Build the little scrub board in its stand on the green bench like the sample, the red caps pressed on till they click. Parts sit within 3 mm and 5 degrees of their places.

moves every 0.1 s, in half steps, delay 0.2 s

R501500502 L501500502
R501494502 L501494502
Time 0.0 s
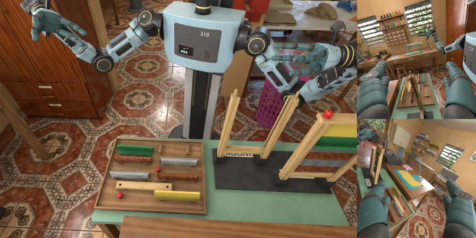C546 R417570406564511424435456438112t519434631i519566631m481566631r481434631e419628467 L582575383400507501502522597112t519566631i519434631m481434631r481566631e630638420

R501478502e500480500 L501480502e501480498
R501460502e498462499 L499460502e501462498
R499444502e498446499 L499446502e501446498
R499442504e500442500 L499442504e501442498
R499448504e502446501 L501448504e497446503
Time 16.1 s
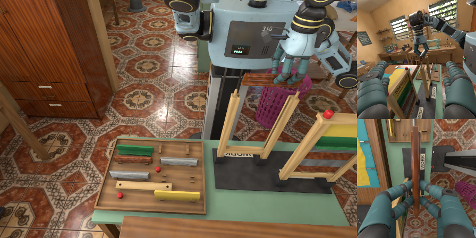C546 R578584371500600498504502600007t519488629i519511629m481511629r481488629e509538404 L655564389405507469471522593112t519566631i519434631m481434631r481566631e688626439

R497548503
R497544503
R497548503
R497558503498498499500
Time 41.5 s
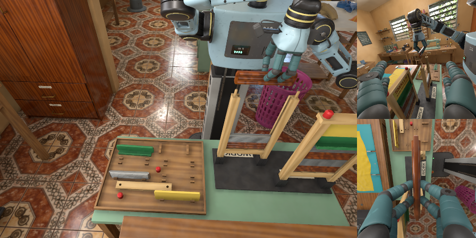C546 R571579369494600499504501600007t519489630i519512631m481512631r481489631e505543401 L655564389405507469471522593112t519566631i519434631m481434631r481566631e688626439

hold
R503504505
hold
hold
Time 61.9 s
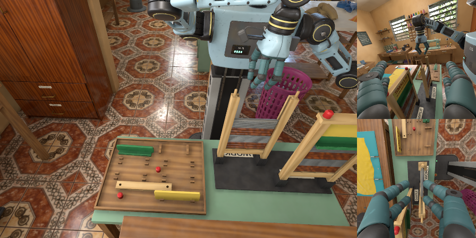C546 R558583368492599491504509599026t518479631i519521631m481521631r481479631e497544403 L655564389405507469471522593112t519566631i519434631m481434631r481566631e688626439

R354526487474498505500
R359542492480498505500
R363558499486498504500
R371574508496500507500
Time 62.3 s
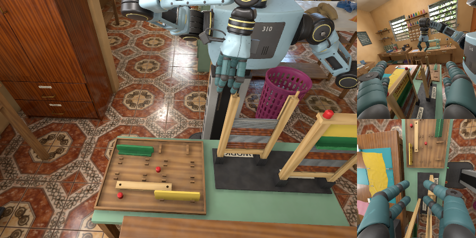C546 R533586365490596474502526596026t518479631i519521631m481521631r481479631e473550415 L655564389405507469471522593112t519566631i519434631m481434631r481566631e688626439

R382588515504502509500e431562560
R391598520510504509500e443560557
R398604524512504510500e452560553
R399606526514504508500e458560553
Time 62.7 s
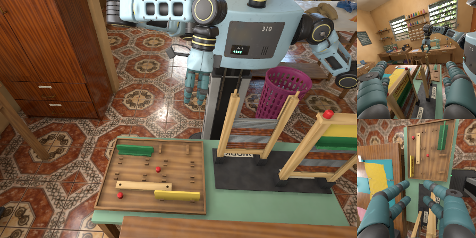C546 R515597365487595473502528596026t518479631i519521631m481521631r481479631e463558423 L655564389405507469471522593112t519566631i519434631m481434631r481566631e688626439

R401608527514504510500
R401608527514504510500
R401606527516504511500
R401606527516506511500
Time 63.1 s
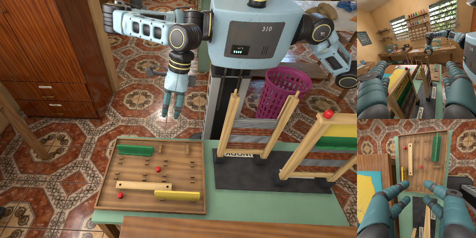C546 R499614369482596481503520598026t518479631i519521631m481521631r481479631e455568432 L655564389405507469471522593112t519566631i519434631m481434631r481566631e688626439

R401606527520506512500
R405610528520506512500
R407612528518506511500
R412616532514504510500
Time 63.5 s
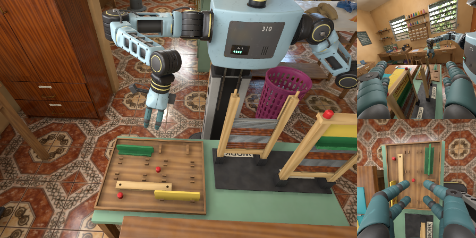C546 R483632373476597490505511599026t518479631i519521631m481521631r481479631e451577440 L655563389405507469471522593112t519566631i519434631m481434631r481566631e688626439

R420618534510502509500
R428620536509502507500
R437622539507502506500
R450608538
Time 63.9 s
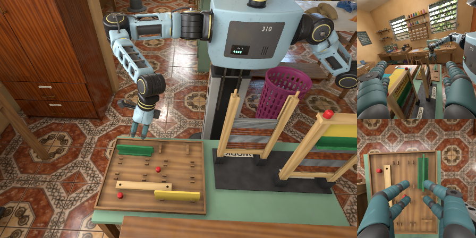C546 R469651378471596499507503600026t518479631i519521631m481521631r481479631e450582445 L655564389405507469471522593112t519566631i519434631m481434631r481566631e688626439

R462586531503502503500
R477558523
hold
hold
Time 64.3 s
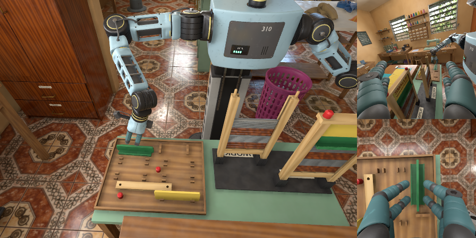C546 R461667384469595502508500600026t518479631i519521631m481521631r481479631e450585447 L655563389405507469471522593112t519566631i519434631m481434631r481566631e688626439

hold
R499500502
hold
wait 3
R502500501
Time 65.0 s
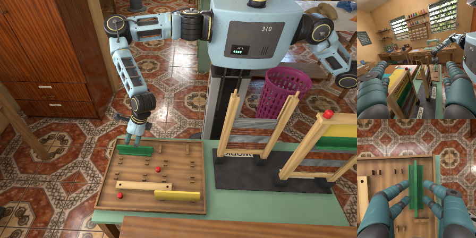C546 R460670385469595503508500600026t518479631i519521631m481521631r481479631e450585447 L655564389405507469471522593112t519566631i519434631m481434631r481566631e688626439

hold
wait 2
R498518499
R496538499t500505500i500495500m500494500r500504500
R497554497500498500500
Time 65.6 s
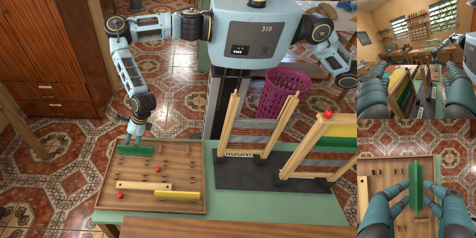C546 R460670384469595503508500600026t518479631i519521631m481521631r481479631e450585447 L655564389405507469471522593112t519566631i519434631m481434631r481566631e688626439

R498556499i500495500r500504500
R499548502t500506498i500491497m500490496r500509497
R501538502t500501500i500499500m500499500r500502500
R501522502
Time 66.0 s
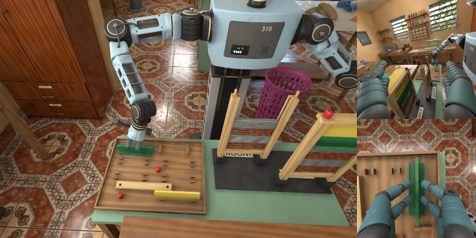C546 R460678384469595503507499600016t518484631i519516631m481516631r481483631e450586443 L655564389405507469471522593112t519566631i519434631m481434631r481566631e688626439

hold
hold
Rt500505500i500496500m500495500r500504500
hold
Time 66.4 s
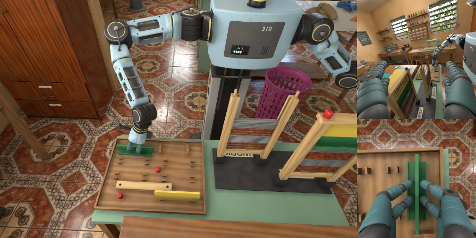C546 R460682384469595503507500600015t518485631i519515631m481515631r481485631e451587440 L655564389405507469471522593112t519566631i519434631m481434631r481566631e688626439

Rt500505500i500496500m500494500r500504500
Rt500505500i500496501m500495500r500504501
Rt500505500i500496501m500499500r500504501
Rt500505497i500493497m500492496r500507497
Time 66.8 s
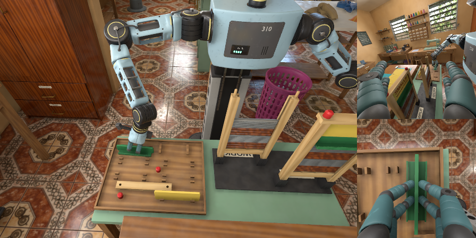C546 R460682384469595503507500600006t518490631i519512631m481510632r481489631e451587441 L655564389405507469471522593112t519566631i519434631m481434631r481566631e688626439

Rt500515492i500477487m500476486r500522487
Rt500523485i500464474m500463474r500534475
Rt500526483i500462470m500461469r500537471
hold
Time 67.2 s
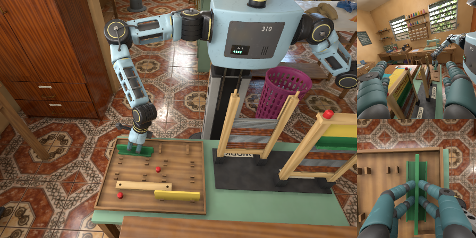C546 R460682384469595503507500600001t518492630i519510631m481509631r481491631e451587441 L655564389405507469471522593112t519566631i519434631m481434631r481566631e688626439

Rm500462470
Rt500524484
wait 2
R500482500
R502460501
R502430501
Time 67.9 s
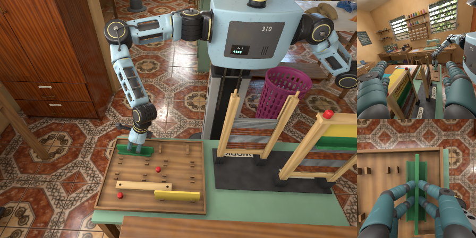C546 R460682384469595503507499600000t518493630i519509630m481508631r481492630e451587441 L655564389405507469471522593112t519566631i519434631m481434631r481566631e688626439

R502404501
R508382494
R516368488498498499500
R527362478496498499500
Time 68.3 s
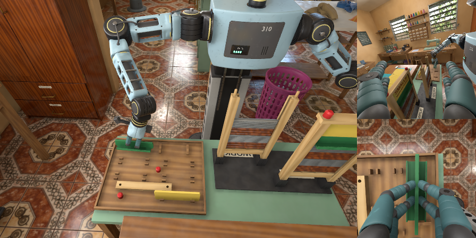C546 R460671384469595502507500600000t518493630i519509630m481508631r481492630e450586445 L655563389405507469471522593112t519566631i519434631m481434631r481566631e688626439

R534360474494496498500
R543360471494498498500
R554364469492496498500
R564368470490496497500
